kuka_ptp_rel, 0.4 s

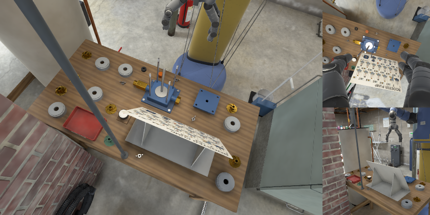R joints 123 40 -120 118 -71 18 73, 675 -209 438, 0 0 -100, -4 100 0, 132, tips 0 -79 177, 15 76 178, -15 76 178. Torso joints 876. Base. Camera 1196 -211 900, -42 -4 -91, -23 97 6

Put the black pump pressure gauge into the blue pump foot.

PTP_REL {A1 1.63, A2 1.27, A3 -4.19, A4 -8.63, A5 -0.62, A6 2.25, A7 -22.79}
GRIP(103.5)
SET_thumb({thumb_x 0.0, thumb_y 8.9, thumb_z 0.4})
SET_index({index_x 0.0, index_y -16.3, index_z 0.2})
SET_middle({middle_x 0.0, middle_y -16.3, middle_z 0.2})
SET_torso({t1 -0.9})
